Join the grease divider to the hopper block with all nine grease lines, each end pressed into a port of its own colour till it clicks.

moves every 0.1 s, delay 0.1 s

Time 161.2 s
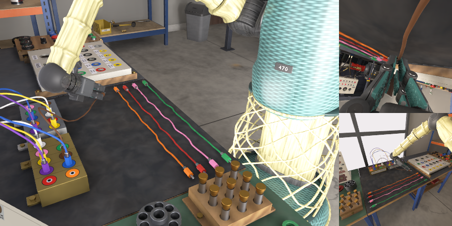C531 R435617490531561573408500539008e467501526

R490463498485505507500e507476546
R488464496484506508500e509479545
R487465494484507508500e509482541
R485465493485508508500e509485538
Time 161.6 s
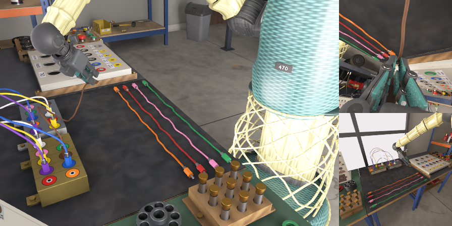C531 R431603489529577557411500545008e470493540

R483466492485507508500e509487534
R482468491485507509500e509490532
R482469490486508510500e509492530
R482472490486508510500
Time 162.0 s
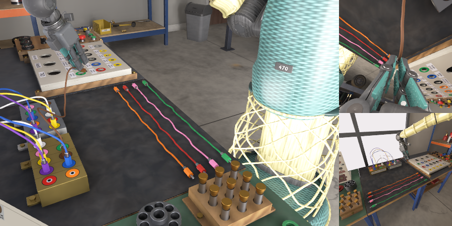C531 R424589486523591535416500555008e474488555

R482477489486507511500
R483484489486507511500
R484489489486508512500
R484493490486508512500
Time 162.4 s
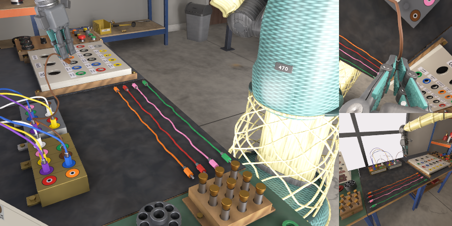C531 R415578481509599511424500565008e478485568

R484496490487508512500e504500521
R485499489487507513500e504500519
R487500489488507514500e507497516
R489501490488508514500
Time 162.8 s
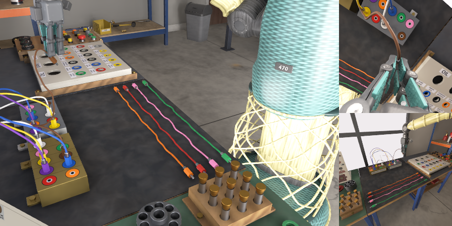C531 R408577476491599491432500573008e480484576

R491501492488508514500
R493503493489508514500
R495507493490509514500
R497519493492510513500e516477477
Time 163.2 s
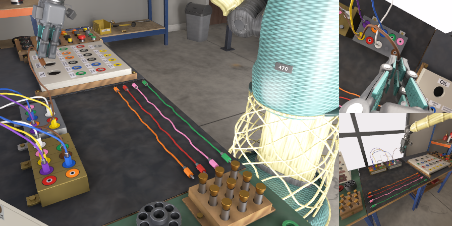C531 R404578473472594479440500580008e484481578

R498533494494510511500
R499542497497507506500
R501544499499504502500e500494457
R502539501e496500466
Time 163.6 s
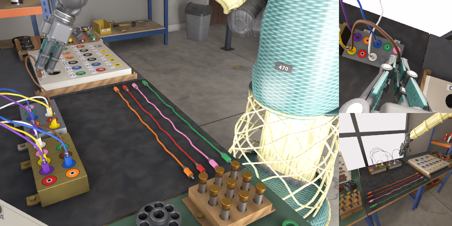C531 R402590471455586475452500587008e489472563

R501531500500501500500e496502472
R501520500e497502480
R501513500e498502487
R501506500e499501494
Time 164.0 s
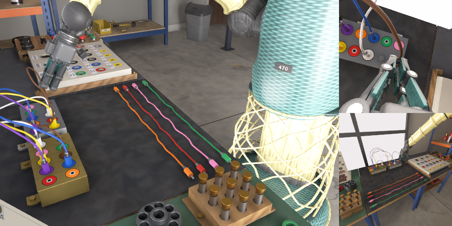C531 R403604471455586476453500589008e487473550

R501502500e500500498
hold
hold
hold
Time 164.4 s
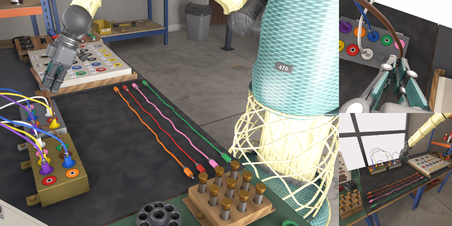C531 R403606471455586476453500588008e487473549

hold
R500502499499500499500
R500505499497500499500
R500506500
R501506500
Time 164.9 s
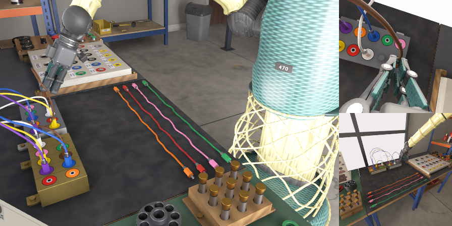C531 R402607471456586474454503589008e486474550

R501505499
R501505500
R500503500
hold
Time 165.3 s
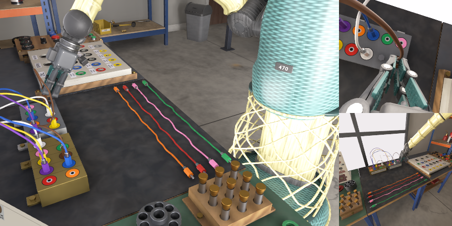C531 R403609471455586474453503588008e486474547

R500501500500500499500
Re496504508
hold
hold
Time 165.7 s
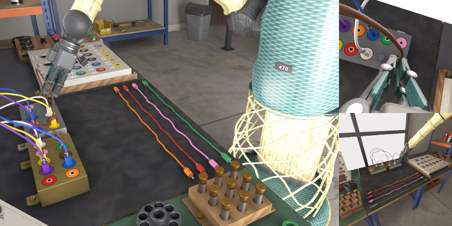C531 R403609471456586473453504588008e485475549

R501504499
R501507499
R501509499e497503493
R501510500e496504495
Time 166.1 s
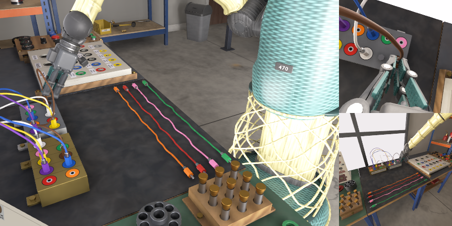C531 R403611471455586474454503588008e486474545

R501510500e496505497
R501510500e494506501
R500510500e492507504
R500511500e491508505
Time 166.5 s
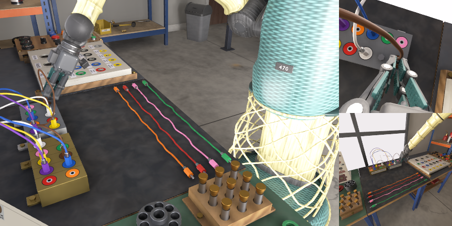C531 R403611471454585473453503588008e487473542

R500512500e491509505
R500512500e492508504
R501511500e492507504
R501512500e492508504
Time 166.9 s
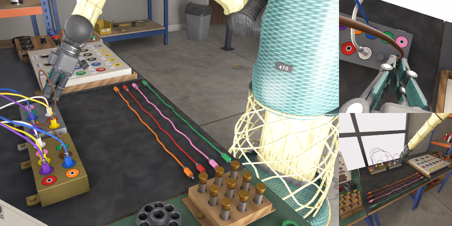C531 R402612471454585473453503588008e487473540

R501513500e491508506
Re489510508
R501513500
hold
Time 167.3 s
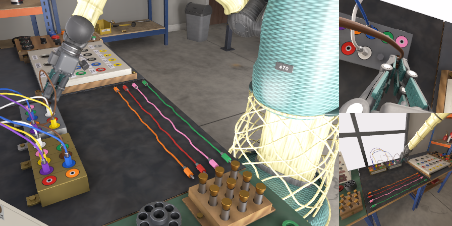C531 R403612471454584473454503588008e488473538

hold
R501507500
R501502500
R501499500e489508527
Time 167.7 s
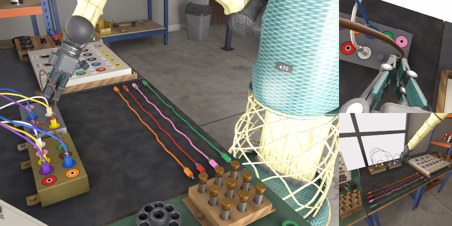C531 R403612471455585474454503589008e487474541

R501498499e493506518
R501497499e497502509
Re499500504
hold
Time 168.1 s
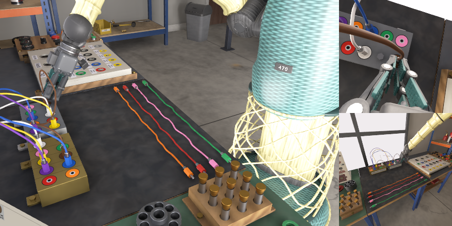C531 R403612471456586474454503589008e485475546

hold
R501499500500500500500
hold
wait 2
R501499500500500500527
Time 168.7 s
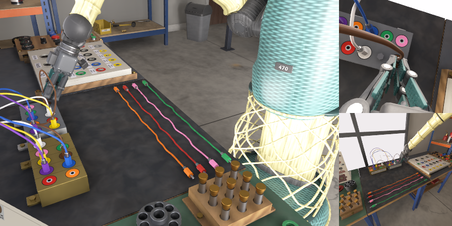C531 R402612471456586474454503589008e485475547

hold
hold
hold
hold
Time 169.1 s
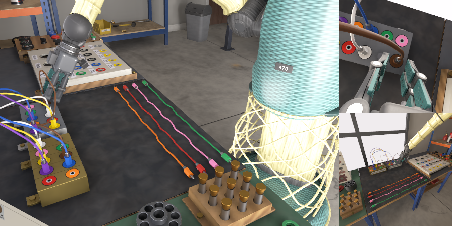C531 R403612471456586474454503589035e485475547

R503492501500500501500
R506482502
R509471503
R511463506500499500500e511492540
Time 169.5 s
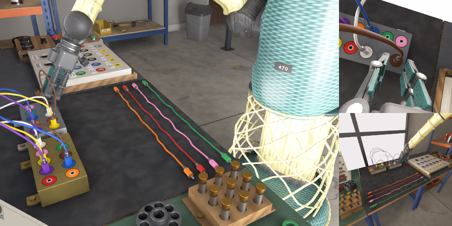C531 R404607471456586474454503589035e488472551

R512456508501495500500e509497557
R512452510501491500500e506505568
R509459512502488498500e497518570
R506470512504485495500
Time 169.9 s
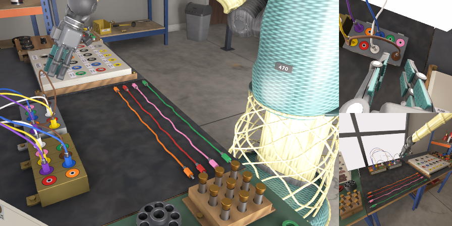C531 R409588475458586471446502584035e491474577

R504483512506483493500
R504492512508484492500
R505495511509485492500
R506497510510486492500
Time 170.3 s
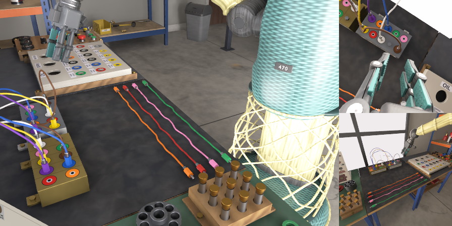C531 R411581480472591471430501571035e486484592

R507498511511487492500e490514502
R508499512512487492500
R510500513512487492500
R511499512512487493500
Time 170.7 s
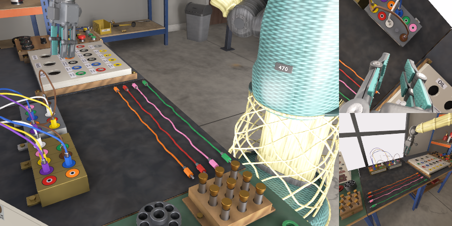C531 R414580486490598483415501553035e482490593

R512499513513487494500
R513499512514487495500
R514500512514487495500
R514500512513487496500e499494486
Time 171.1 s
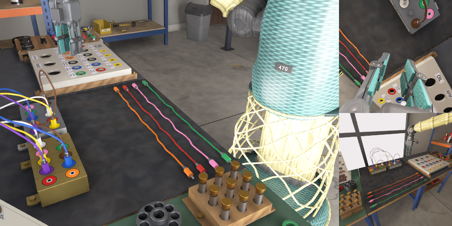C531 R420580491500600501407500536035e482487587

R514501512514487496500e500493486
R515501512514487497500
R516503511514487498500
R517504512514488498500
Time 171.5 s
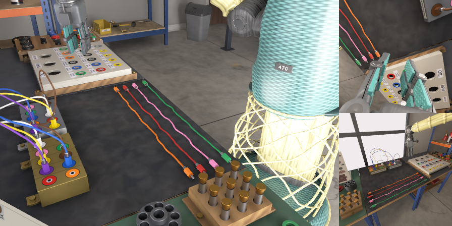C531 R426580497503598521401499517035e482483581

R517506513514488499500
R517509512514487499500e504490483
R519511511514487500500e503492482
R519513511514488501500e503491480
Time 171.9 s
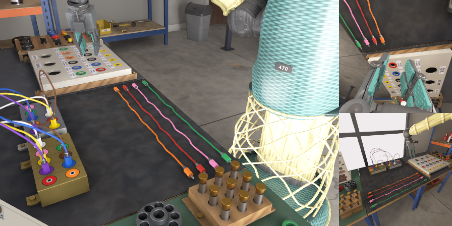C531 R433584502499591541400500497035e484479574

R518516511514488502500e503491477
R517519510514487502500e503492474
R516521509514487502500e502494470
R515523508514488503500e500495467
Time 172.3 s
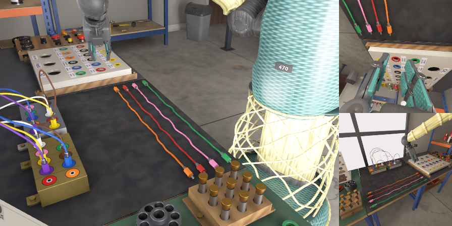C531 R440591507487581557402499478035e486475563

R515526506513488504500e499497462
R514529506514489505500e497501456
R513530505514490506500e496505449
R512530504514491506500e496509443
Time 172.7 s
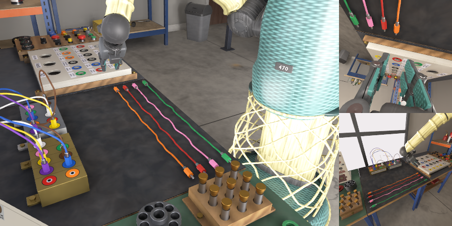C531 R446603510471566570408499462035e484476544

R510528502514493507500e495514441
R507526500513496507500e494519442
R504523499511498506500e494520449
R503518499509499505500e495520459
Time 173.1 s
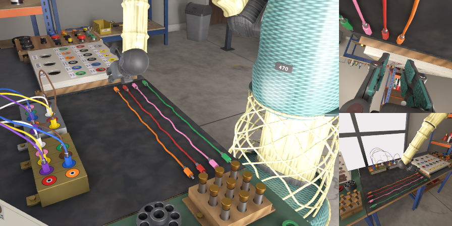C531 R450615511458547578412499453035e482483519

R502513499507500503500
R501508499504500502500
R500504499502500501500
hold
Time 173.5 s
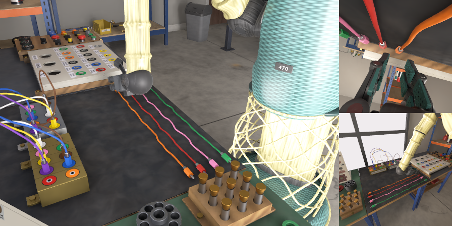C531 R450621510456538582412499453035e481488510

hold
R500500501500502500484
R500500502500505500500
R499503502500505500500
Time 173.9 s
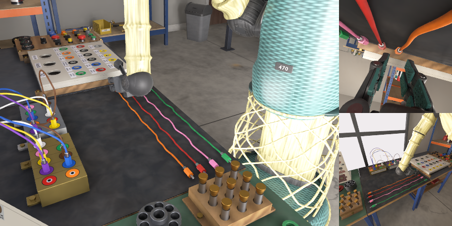C531 R450621510458537583411500455022e481489510

R499506501500503500500
R500509500500502500500
R500509500
R500508500e495507499
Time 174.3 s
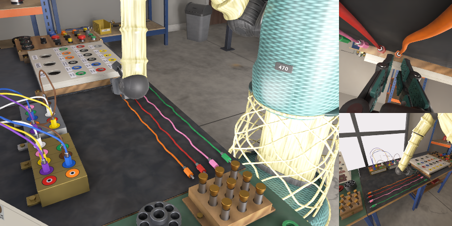C531 R450624511462537585409500459019e479492508

R501506500
hold
hold
R500501500500500500481
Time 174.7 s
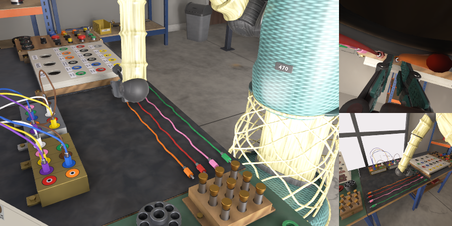C531 R450625511462537585409500459019e478493508

hold
R500501500499500500500
hold
hold
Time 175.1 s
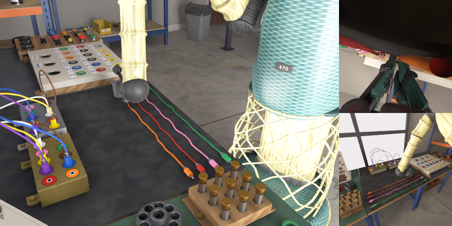C531 R450625511462537585409500459008e478493508

hold
R499496499498500499500
R499488499497500498500
R498476498494501498500e506478529
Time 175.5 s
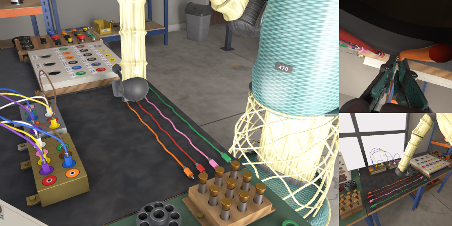C531 R450623511462540584409500459008e479490511

R495466494491503497500e508473542
R491461491488505495500e509473550
R488460487487507494500e508477551
R485460484486509495500e506484547
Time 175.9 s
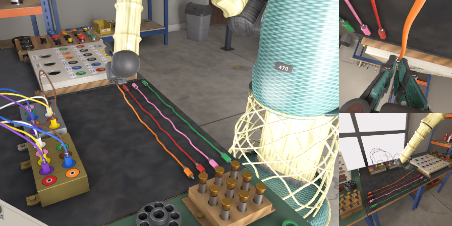C531 R446608507471555578406500465008e482479531

R484462483487511496500e504490541
R483465482487512497500e502495533
R482466480487512497500e500498526
R481467477487512498500e499500520
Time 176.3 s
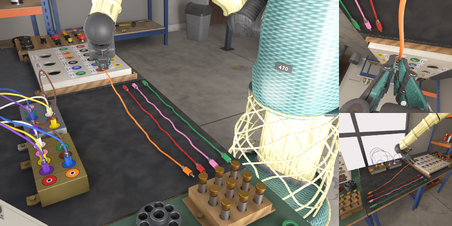C531 R439592499487572569402500482008e483476547

R481468476487513498500
R480468474487513499500
R480469474487512500500
R480471473486512501500e496504507
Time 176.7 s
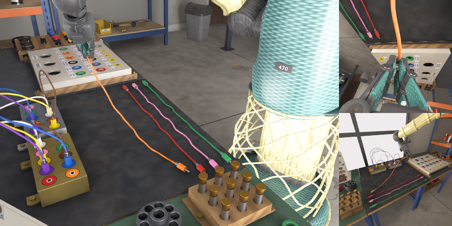C531 R430578488501584554400500501008e483477551

R480473473486513501500e495506506
R480477473486513502500e495506503
R481482472486513503500e495505501
R483486472486513503500e495505500
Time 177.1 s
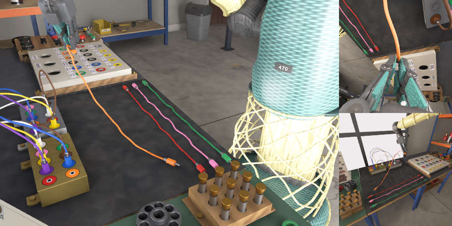C531 R421568476507593535402500521008e481479552

R483490473486512504500e495505500
R483494472486513505500e495506500
R484498472487513505500e495505500
R485500472487513506500e496504500
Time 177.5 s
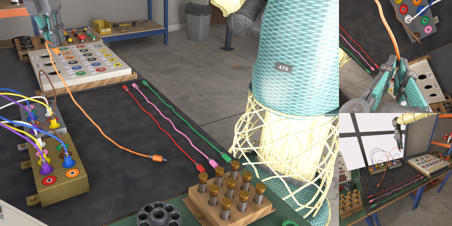C531 R414565464507599514408500539008e479482551

R486500472487513507500
R487500474487513508500
R489500475487513508500
R492501478488513509500
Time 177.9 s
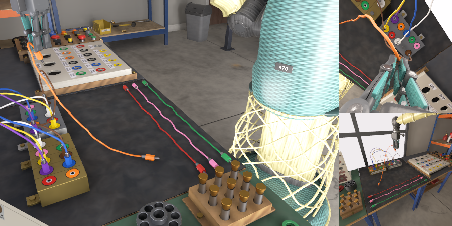C531 R408565452497600495417500556008e478482551

R494501480488513510500
R495502482489514510500
R497505483490515509500e510490498
R498513485492515509500
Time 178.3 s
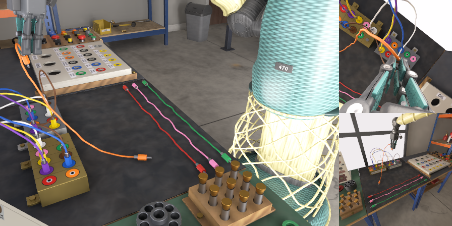C531 R405566444481597482431500573008e482478550

R499523486493516508500
R500535489495515507500
R502547493498512504500
R502553496499509502500e499505470
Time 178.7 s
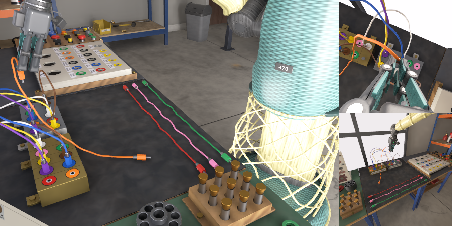C531 R404580440469593481448500586008e486475539

R501551499500506501500
R501543500
R501533500
R502525500
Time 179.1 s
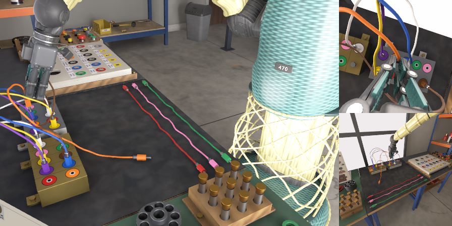C531 R404599439467593482453500588008e484479529

R501517501
R501510501
R501503500
hold
